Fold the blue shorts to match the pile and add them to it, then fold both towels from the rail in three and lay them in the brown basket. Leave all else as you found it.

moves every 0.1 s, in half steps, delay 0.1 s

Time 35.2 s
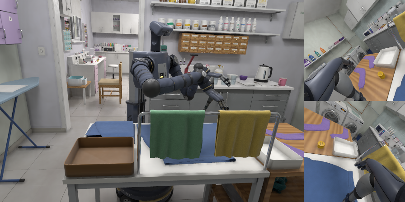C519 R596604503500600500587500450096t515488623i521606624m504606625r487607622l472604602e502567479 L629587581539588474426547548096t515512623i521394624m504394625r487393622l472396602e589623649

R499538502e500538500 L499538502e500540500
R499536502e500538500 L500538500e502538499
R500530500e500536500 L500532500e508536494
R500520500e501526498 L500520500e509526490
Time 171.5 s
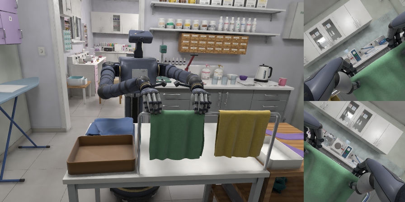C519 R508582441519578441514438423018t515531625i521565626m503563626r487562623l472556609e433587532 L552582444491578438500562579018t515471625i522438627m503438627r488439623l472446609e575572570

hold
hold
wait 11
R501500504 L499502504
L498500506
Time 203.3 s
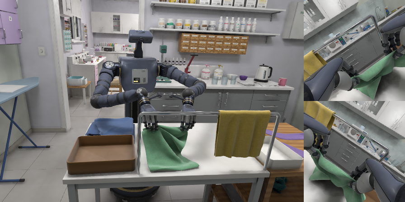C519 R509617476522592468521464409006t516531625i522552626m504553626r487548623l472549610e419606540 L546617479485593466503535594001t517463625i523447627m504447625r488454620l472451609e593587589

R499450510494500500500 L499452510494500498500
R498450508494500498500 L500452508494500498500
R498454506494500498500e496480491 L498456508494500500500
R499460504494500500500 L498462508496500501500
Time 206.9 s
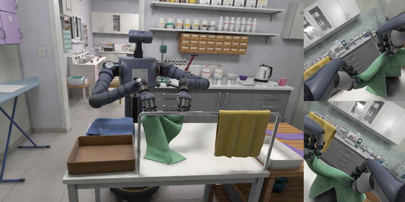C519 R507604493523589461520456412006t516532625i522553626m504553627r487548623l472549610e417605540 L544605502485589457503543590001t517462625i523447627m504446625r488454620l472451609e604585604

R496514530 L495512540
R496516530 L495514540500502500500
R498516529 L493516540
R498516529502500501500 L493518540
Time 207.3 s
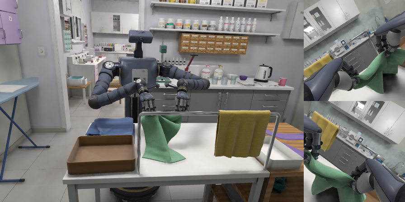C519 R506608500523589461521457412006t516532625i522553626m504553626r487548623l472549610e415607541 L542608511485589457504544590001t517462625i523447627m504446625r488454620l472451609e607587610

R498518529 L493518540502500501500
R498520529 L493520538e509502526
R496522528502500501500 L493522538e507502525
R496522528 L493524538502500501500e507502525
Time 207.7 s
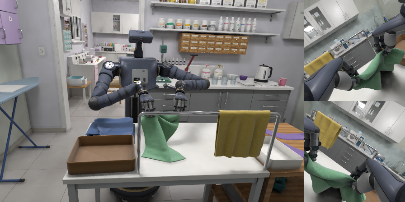C519 R506612506522590462521458412006t516532625i522553626m504553626r487548623l472549610e415611543 L541612519485589458504543590001t517462625i523447627m504446625r488454620l472451609e609588616

R498524529 L493526538
R499526527502500501500 L493526538502500501500
R497526526 L494526536
R499526527 L492528535502500499500
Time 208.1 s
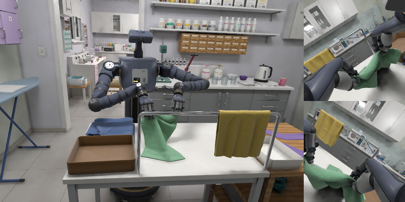C519 R505618512522590463521459411006t516532625i522553626m504553626r487548623l472549610e414614546 L540618528484590459503542591001t517462625i523447627m504446625r488454620l472451609e610590622

R497526526502500501500 L492528535
R497528524e493510508 L494528534502500501500
R499528525 L494528534
R499530525502500499500 L493528531504500501500
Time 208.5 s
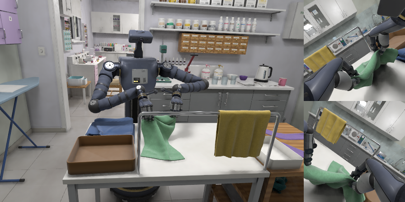C519 R505624518522591464521460411006t516532625i522553626m504553626r487548623l472549610e413617548 L538624535485590460503541591001t517462625i523447627m504446625r488454620l472451609e610592627

R499532525504500499500 L493530531
R498532522504500501500 L494532529504500499500
R498532520504500501500 L494532529
R498536520 L494532529502500501500
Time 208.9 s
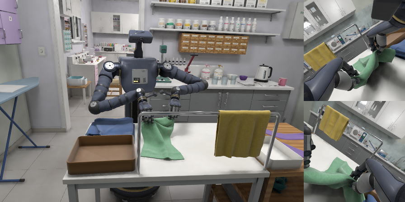C519 R505631523522592466521462410006t516532625i522553626m504553626r487548623l472549610e412621552 L537631542485591462503539592001t517462625i523447627m504446625r488454620l472451609e611594631

R500538521502500501500 L494534529504500501500
R500536521504500501500e493510510 L494534527
R498536520504500499500 L495532526504500499500
R497536518 L495530524
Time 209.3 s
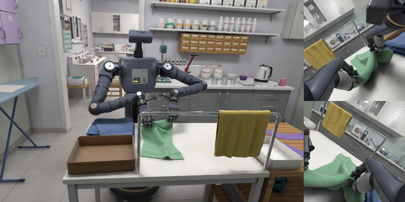C519 R505639527522592468521464409006t516532625i522552626m504553626r487548623l472549610e411624555 L536638548484592464503537593001t517462625i523447627m504446625r488454620l472451609e610596635

R497534516502500501500 L496528522
R501526513502500501500 L495524517502502501500
R501522511502500501500 L496520513
R500518506502500501500 L499516510502500501500
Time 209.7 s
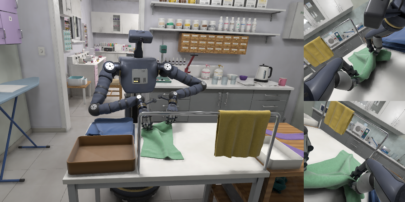C519 R504646531522593470521465409006t516532625i522552626m504553626r487548623l472549610e409627558 L535644553484593466504535594001t517462625i523447627m504446625r488454620l472451609e610597638

R499514504 L500510506
hold
R499502502 L499502502
Le501496496
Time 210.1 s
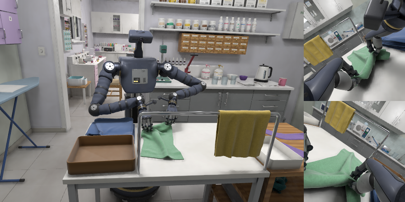C519 R504648531522593471521466408006t516532625i522552626m504553626r487548623l472549610e409628559 L535646554484593467503534594001t517462625i523447627m504446625r488454620l472451609e609598639

hold
hold
Re498492491
Re498474470
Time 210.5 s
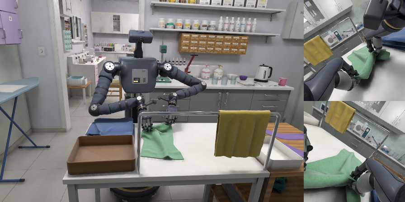C519 R504648532522593471521466408006t516532625i522552626m504553626r487548623l472549610e409628560 L535646554484593467503534594001t517462625i523447627m504446625r488454620l472451609e610598639

Re501454452
Re503444445
Re507440446
Re513440449
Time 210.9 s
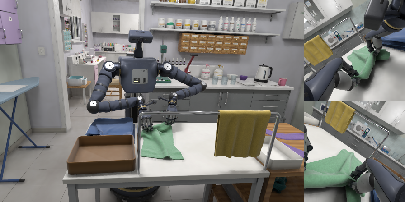C519 R504648531522593470521466408006t516532625i522552626m504553626r487548623l472549610e409619551 L535646554484593467503534594001t517462625i523447627m504446625r488454620l472451609e610597639

Re515438454
Re519436457
Re522434461
Re525434464
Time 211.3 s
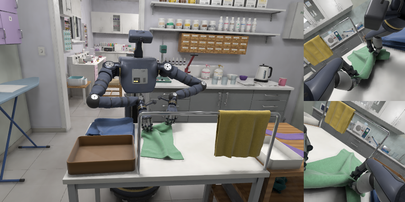C519 R504648531522593470521466408006t516532625i522552626m504553626r487548623l472549610e413606541 L535646554484593467503534594001t517462625i523447627m504446625r488454620l472451609e610597639

Re528434469
hold
Re506484493
R500500500502500501500 L498500499
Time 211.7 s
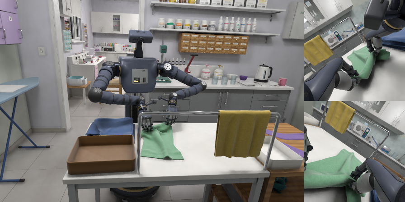C519 R504648531522593470521466408006t516532625i522552626m504553626r487548623l472549610e417594535 L535646554484593467503534594001t517462625i523447627m504446625r488454620l472451609e610597639

hold
hold
hold
R499502502t501521493i498489496m500495497r500500499l500501500
Rt500509497i499501499m500504499r499510501l498508501
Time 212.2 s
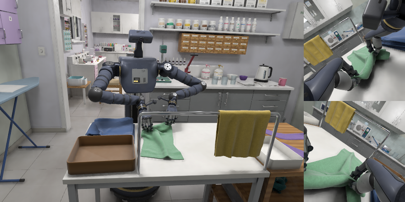C519 R504648531522593471521466408006t516532625i522552626m504553626r487548623l472549610e418593534 L534646554484593467503534594001t517462625i523447627m504446625r488454620l472451609e610598639

R500502500t500493499i499517501m500513500r499521501l498520501
R500502500t499485499i499521500m500517499r499526500l500527500
R500504500t500483500i499522498m500521499r501519499l501520499
Rt500489500i499512498m500514499r502510498
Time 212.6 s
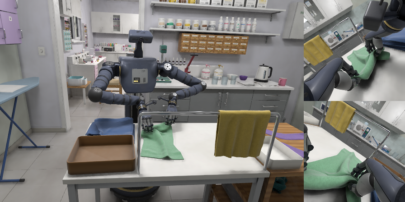C519 R504649531522593471521466408030t515523624i521569627m504567626r486571623l471571611e418593534 L534646554484593467503534594001t517462625i523447627m504446625r488454620l472451609e610598639

R500502500t500496500m500507500r501504499l501505499
R500502500
Rm500499500r500501500
R499500502t500501500
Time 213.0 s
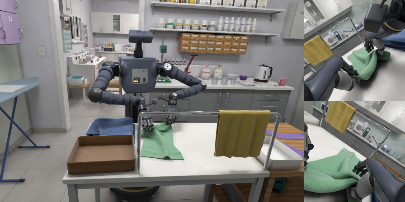C519 R504649531522593471521467408046t515516624i521577625m504578625r487577622l472579609e418594535 L534646554484593467503534594001t517462625i523447627m504446625r488454620l472451609e610598639

R499490504i500499500
R498476506
R497462503
R495456503e496474491
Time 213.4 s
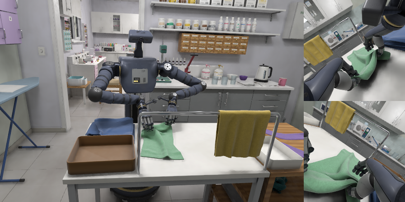C519 R504646532522593471521467408045t515517624i521577625m504577625r487577622l472579609e418593534 L534646554484593467503534594001t517462625i523447627m504446625r488454620l472451609e610598639

R493456502
R494458500
R493462494506502502500 L503498505
R489468487512504503500 L507496510
